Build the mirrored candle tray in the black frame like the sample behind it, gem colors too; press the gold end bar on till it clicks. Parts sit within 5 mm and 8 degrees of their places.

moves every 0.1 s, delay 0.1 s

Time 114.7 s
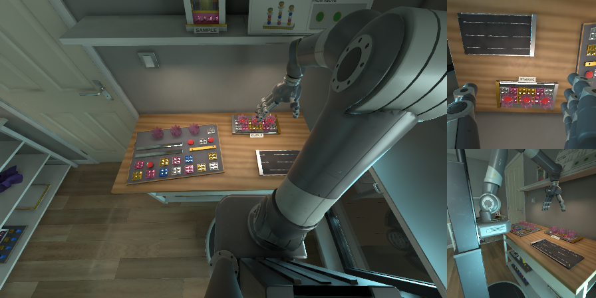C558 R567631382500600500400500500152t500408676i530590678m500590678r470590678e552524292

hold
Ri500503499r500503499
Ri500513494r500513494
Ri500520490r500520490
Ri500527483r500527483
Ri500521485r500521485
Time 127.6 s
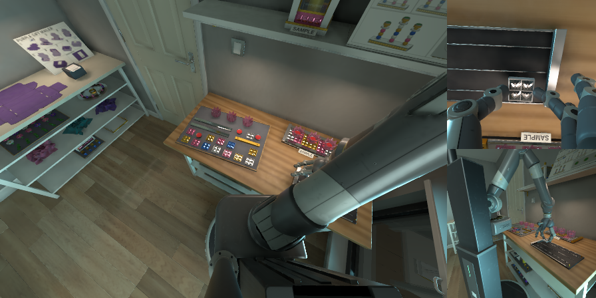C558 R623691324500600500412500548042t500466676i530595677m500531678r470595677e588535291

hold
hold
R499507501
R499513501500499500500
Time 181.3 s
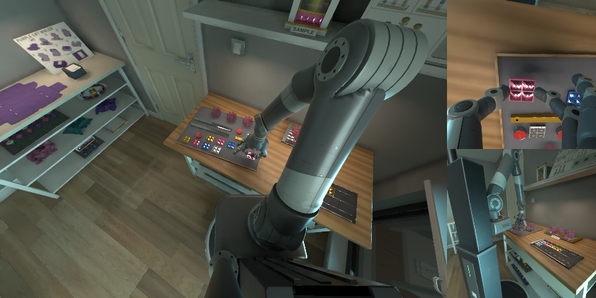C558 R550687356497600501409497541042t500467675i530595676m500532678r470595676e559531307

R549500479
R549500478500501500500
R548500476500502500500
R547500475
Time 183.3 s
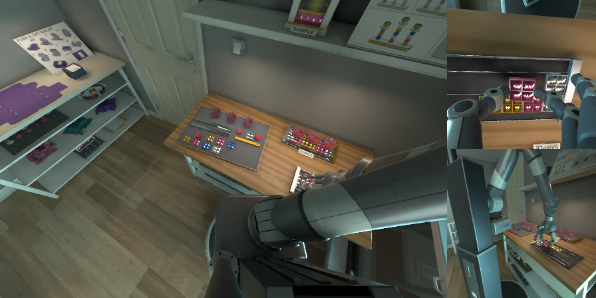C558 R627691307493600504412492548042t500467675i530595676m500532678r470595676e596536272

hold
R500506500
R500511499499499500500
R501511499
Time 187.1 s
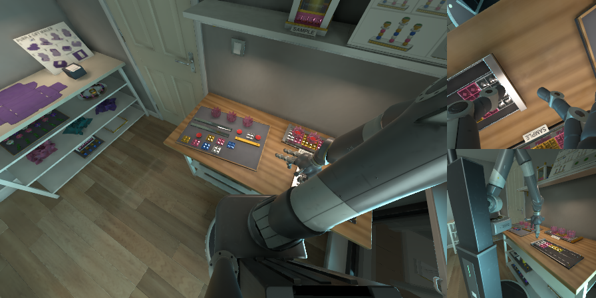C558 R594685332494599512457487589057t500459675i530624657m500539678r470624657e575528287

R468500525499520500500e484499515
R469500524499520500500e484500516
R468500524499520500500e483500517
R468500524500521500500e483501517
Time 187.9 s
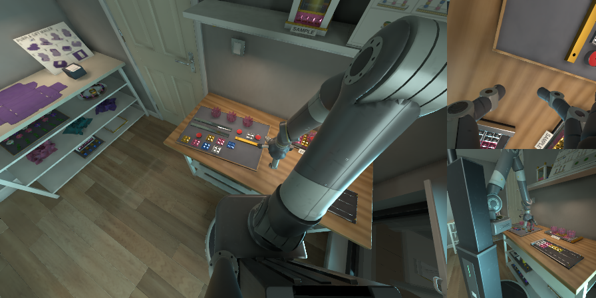C558 R566685354502600509519490598057t500459675i530624657m500539678r470624657e559529302

R464500524499522501500e477505519
R461500525499524501500e474506519
R460500525499524501500e474507518
R460500525499524501500e474508517
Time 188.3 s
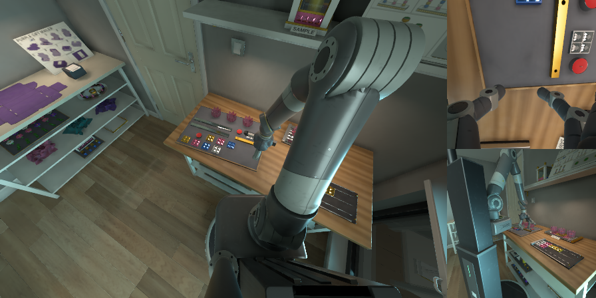C558 R549685365504600506553493585057t500459675i530624657m500539678r470624657e548532311

R459500525500524501500e474509516
R458500524500524501500e475509515
R458499523500524501500e475510514
R459500522499524501500
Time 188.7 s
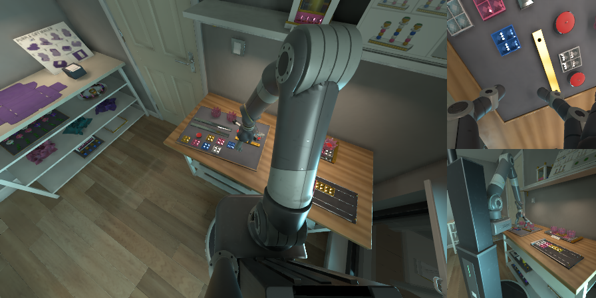C558 R530685375505600503580494559057t500459675i530624657m500539678r470624657e536536318

R458500522499524501500
R458500522500524501500
R457500521501524502500
R457500519501524502500
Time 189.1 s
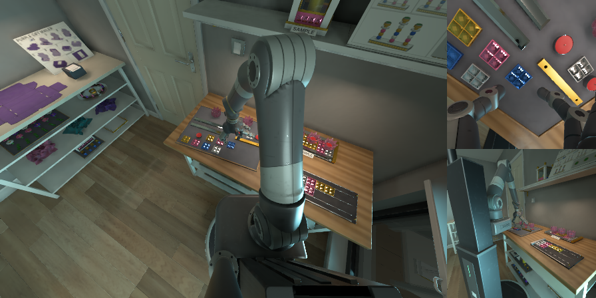C558 R511685385504600500597496525057t500459675i530624657m500539678r470624657e524542323

R458500519500524502500
R457500518500524502500
R458500517501523501500
R462502515501520501500
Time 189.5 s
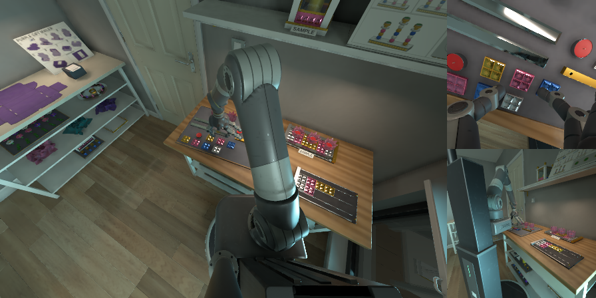C558 R492685393502600499599498487057t500459675i530624657m500539678r470624657e512549326

R470505512501517501500
R482508508501512501500
R490509503501507501500
R497505501501503501500
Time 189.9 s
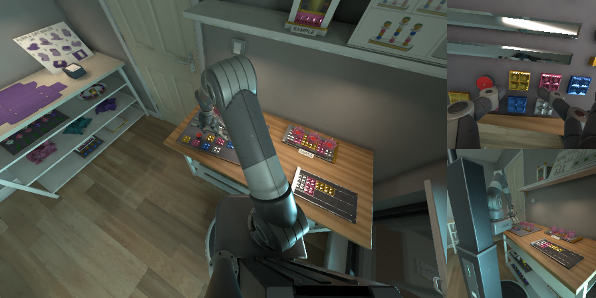C558 R480688398501600500593499465057t500459675i530624657m500539678r470624657e505554328

hold
hold
R500500500500500500500
R500502500
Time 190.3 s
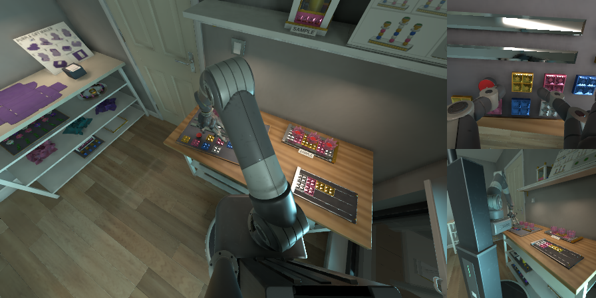C558 R480688398500600500593500463057t500459675i530624657m500539678r470624657e505554328

R500507499
R500512499e502506507
R500517500e501509509
R500517500
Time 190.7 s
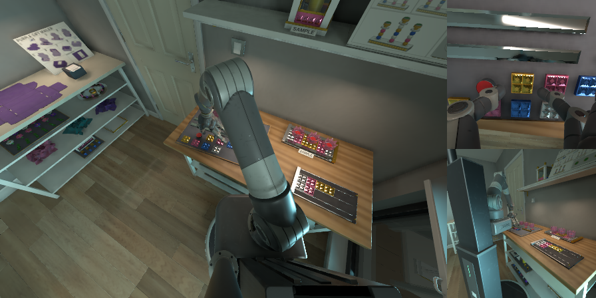C558 R480692398500600500593500463057t500459675i530624657m500539678r470624657e505557331

R500514499
R500508500
hold
hold
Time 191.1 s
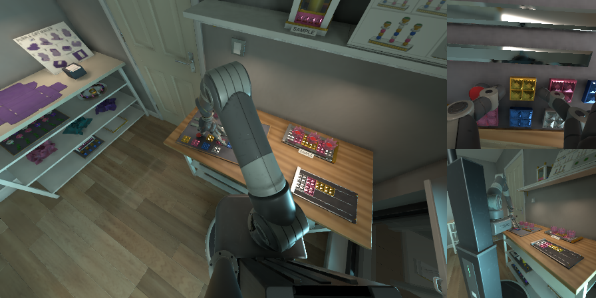C558 R479698398500600500593500463057t500459675i530624657m500539678r470624657e505559332

hold
Rt500502500m500498500
Rt500504500m500495500
hold
Rt500504500m500495500
Rt500504500m500495500
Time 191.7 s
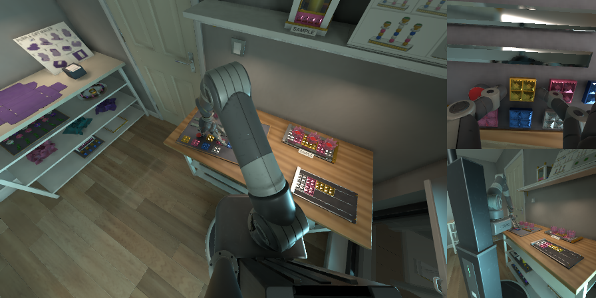C558 R480698398500600500593500463050t500462675i530624657m500535678r470624657e505559332

Rt500504500m500495500
Rt500504500m500495500
Rt500501500m500498500
Rt500504499i500497503m500491498r500498502
Rt500509498i500493506m500484496r500494505
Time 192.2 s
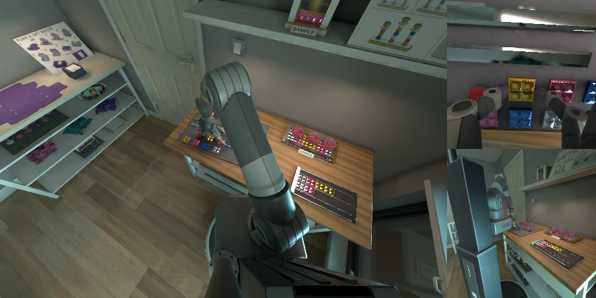C558 R480698398500600500593500463044t500465676i530624657m500532678r470624658e505559332

Rt500511497i500493506m500482494r500491508
R500493500t500512497i500492506m500482495r500492507
R501484499t500513497i500492506r500492506
R509479496i500492506r500493505
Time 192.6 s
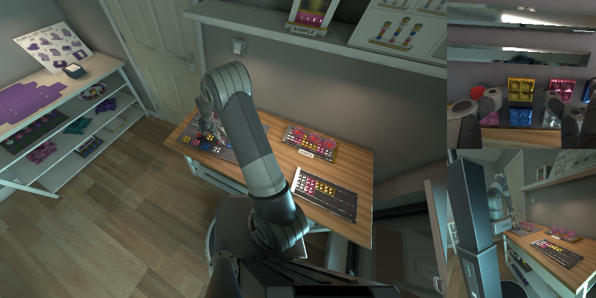C558 R480694397500600500593500463042t500465676i530615665m500530677r470614666e505557330

R520480491499501500500i500492505r500495503
R533485486t500512497i500492505r500499501
R542489481i500492505
R547493477500501500500i500492504
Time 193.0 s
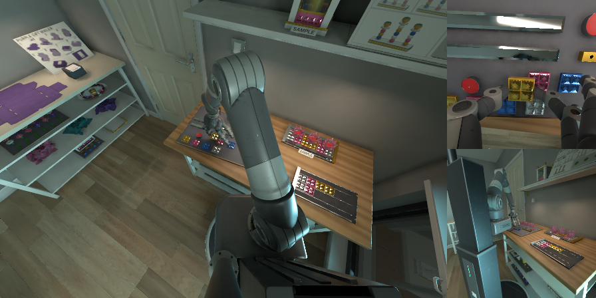C558 R493687392500600500593500462042t500465676i530605672m500531678r470605672e513548325

R549497476
R549499476499501499500
R548500476i500495502
R548500475499501499500
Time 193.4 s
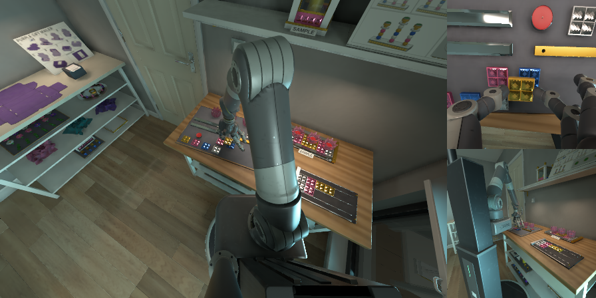C558 R515687381500600500592500461042t500465676i530598675m500531678r470607671e523540320

R548500475
R548500474500501500500
R547500474e527490489
R547500473499501499500
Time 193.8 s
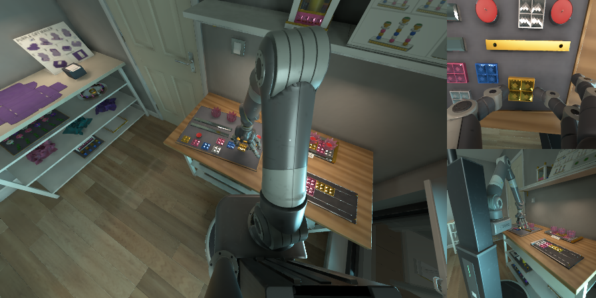C558 R536687370500600500591500460042t500465676i530595676m500531678r470607671e534535315

R547500472
R547500472499501499500
R546499472
R546500472500501500500
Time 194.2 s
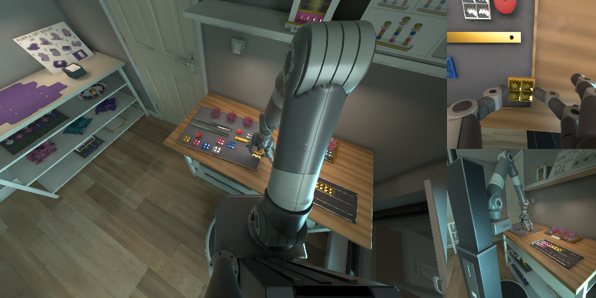C558 R557686357501600499591499459042t500465676i530595676m500531678r470607671e544531310

R546500472500502500500
R546500471
R545500470499501499500
R545500470
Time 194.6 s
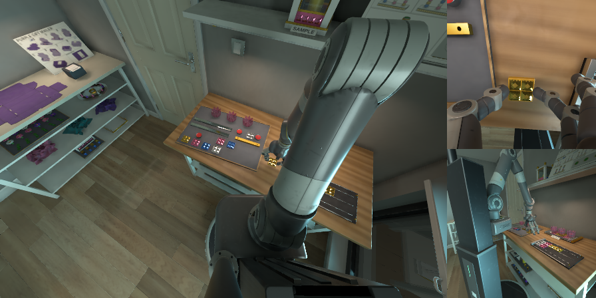C558 R578687344501600499590499457042t500465676i530595676m500531678r470607671e555530305

R545500469500501499500
R544500469
R544500468499501499500
R544500469499501499500
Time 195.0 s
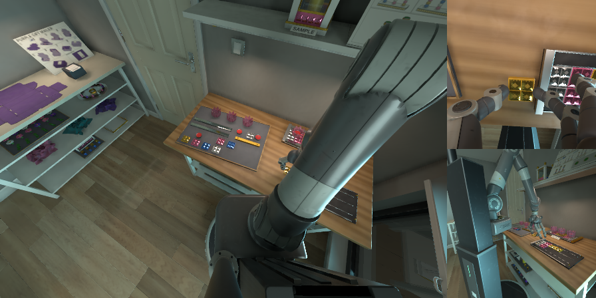C558 R598687330501600499590499456042t500465676i530595676m500531678r470607671e565529300

R544500469e524502487
R544500467499502499500e524502486
R543499467e522503487
R542499468e522504488
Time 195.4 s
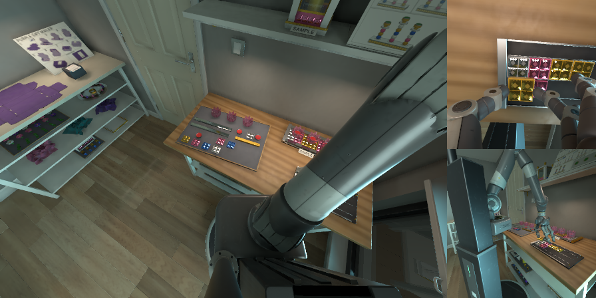C558 R618687316502600499589498454042t500465676i530595676m500531678r470607671e576530294

R542500468500501499500e522505488
R538503470e521507490
R531505475
R520508484
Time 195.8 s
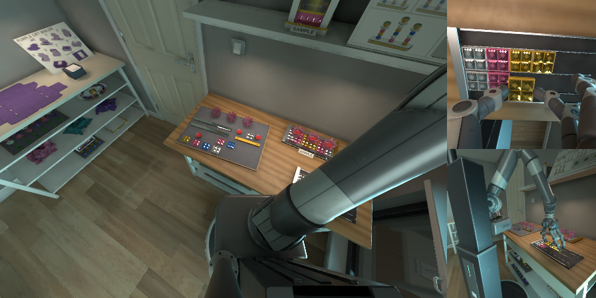C558 R634688303502600499588498453042t500465676i530595676m500531678r470607671e586533289

R511511492
R504509497
hold
R499500500500501500500
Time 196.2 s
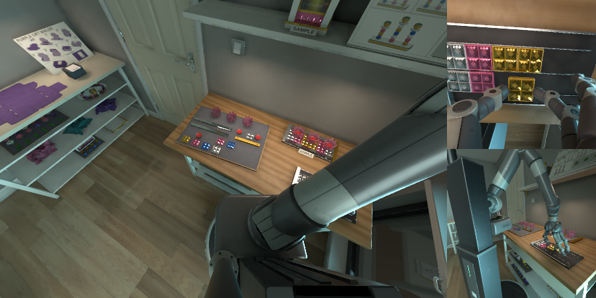C558 R637691301502600499588498453042t500465676i530595676m500531678r470607671e590536289

hold
hold
R500505501
R499511501500500499500
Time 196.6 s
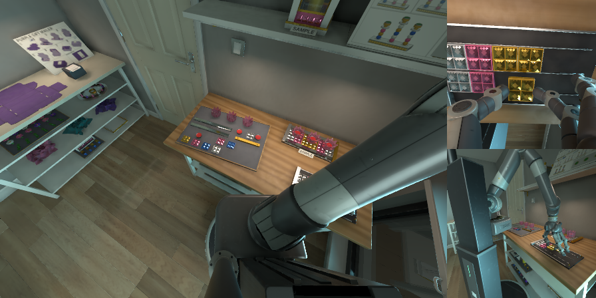C558 R637692301502600499588498453042t500465676i530595676m500531678r470607671e590536290

R499512501
R499510500
R500507500
R501504500
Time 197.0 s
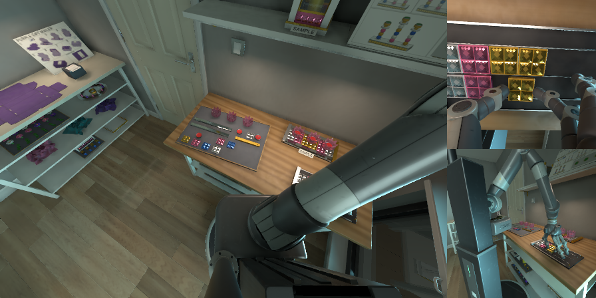C558 R637697301503600499588497453042t500465676i530595676m500531678r470607671e593539291

R500502500
hold
hold
R500500500501500501500t500510497m500485496r500501499
R500499500501500503500t500504499m500494499
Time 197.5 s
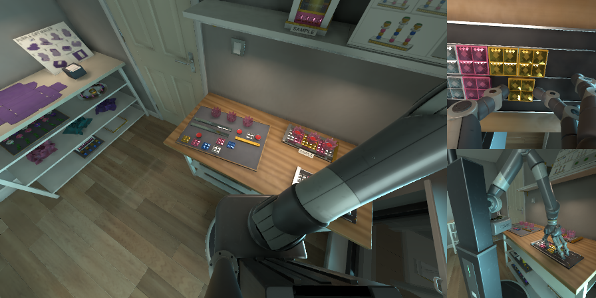C558 R637697301502600499588497453042t500466676i530595676m500531678r470607671e594539291

R501498499502500504500t500499500m500501500r500501500
R501498500503500505500t500498500m500502500
R501498499504500507500t500497500m500503500
R501497500505500509500t500496500m500503500
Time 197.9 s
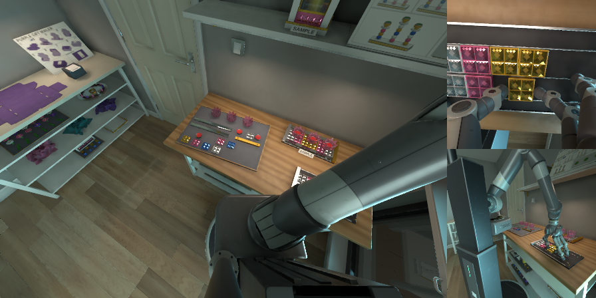C558 R637696301496600502588505453046t500464676i530595676m500533678r470606672e598540286

R496498502t500496500i500510495m500505500r500508495
R490500505501500503500i500514493r500513491
R485501508t500498500i500524484m500503500r500512491
R485500508i500520485m500502500r500509493
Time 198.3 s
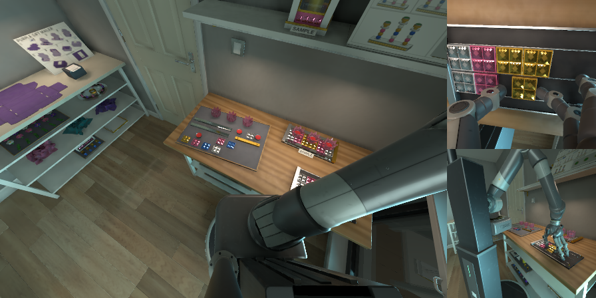C558 R635695303489599506587513453054t500460676i530607670m500538678r470615665e598539284

R487500507i500515488r500507494
R491500505i500506495
R496500503r500503497
hold
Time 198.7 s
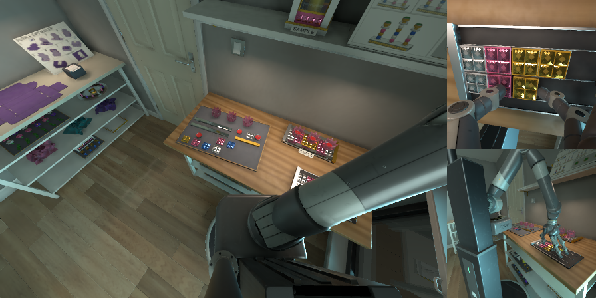C558 R630695305488599506587513453056t500460675i530624657m500539678r470623658e596539286

hold
R499491500t500499500
R497483502
R490480508
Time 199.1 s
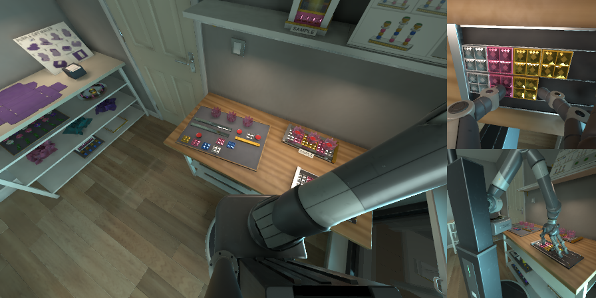C558 R629693306488599506587513453057t500459675i530624657m500539678r470624657e593536285

R481481515500500499500
R472485523499499499500
R463491529
R460496532499499499500
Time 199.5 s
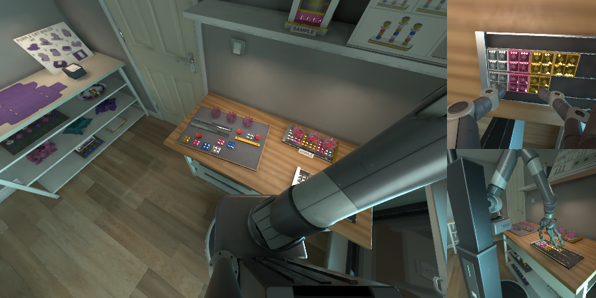C558 R619685314490599505588512453057t500459675i530624657m500539678r470624657e581531288

R459498532
R458499532500499499500
R458500532500498499500
R458500532e484498511
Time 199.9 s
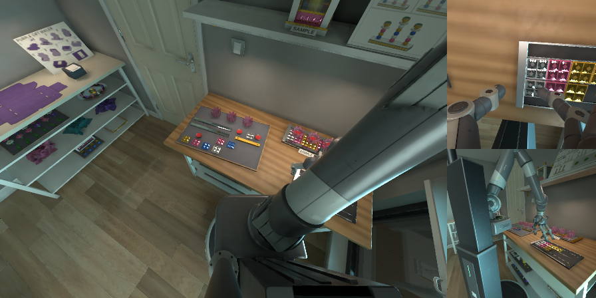C558 R601685328492600504589509455057t500459675i530624657m500539678r470624657e571529294

R457500531500499500500
R458500530500499499500
R457500531500499499500
R457499530500499500500
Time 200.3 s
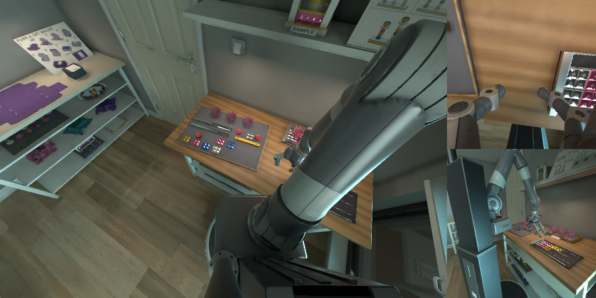C558 R582685342493600503590507456057t500459675i530624657m500539678r470624657e562529300

R457499530500499500500
R456500529500498499500
R455501529
R456500529500499499500
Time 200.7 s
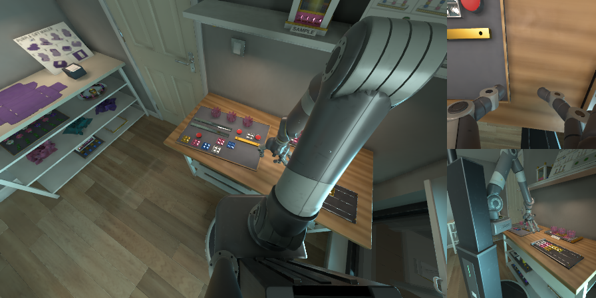C558 R562685355495600502591506458057t500459675i530624657m500539678r470624657e552530307

R457500528
R455500527500499500500
R454500527499499499500e480508514
R455500527500498499500e479509514
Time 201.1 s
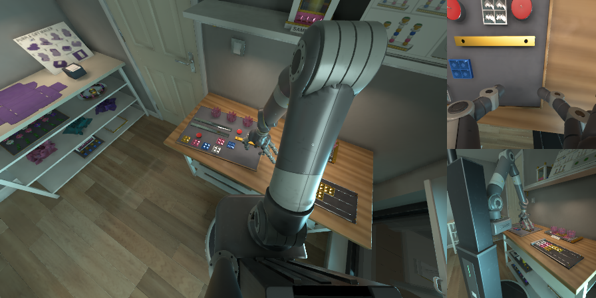C558 R542685367496600501591504459057t500459675i530624657m500539678r470624657e541533314

R455500526e477509513
R454499525500499499500e476510513
R454499525
R454500525500499499500
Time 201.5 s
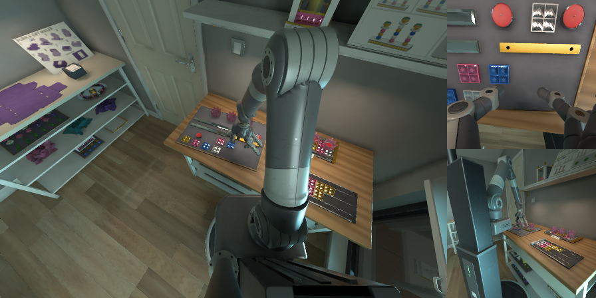C558 R521685379499600500592501460057t500459675i530624657m500539678r470624657e530538319

R455501524
R459502521500499500500
R466503517500498500500
R477507512
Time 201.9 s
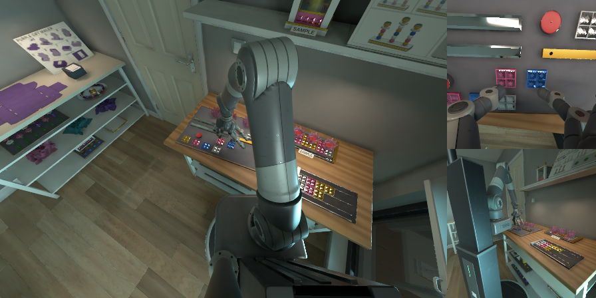C558 R502685389500600500592500462057t500459675i530624657m500539678r470624657e520544325

R487510507
R495507503500500500500
hold
hold
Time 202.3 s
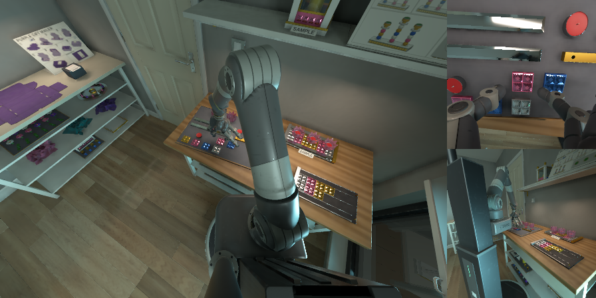C558 R497689391501600499593499463057t500459675i530624657m500539678r470624657e517547327

hold
hold
R500505500
R500511500501500500500
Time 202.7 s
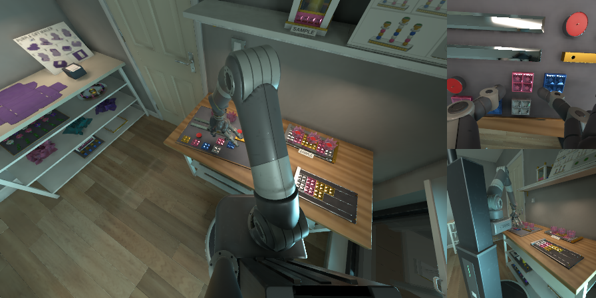C558 R497689391500600500593500463057t500459675i530624657m500539678r470624657e517548327

R500516500
R501517499
R501515499
R500510500
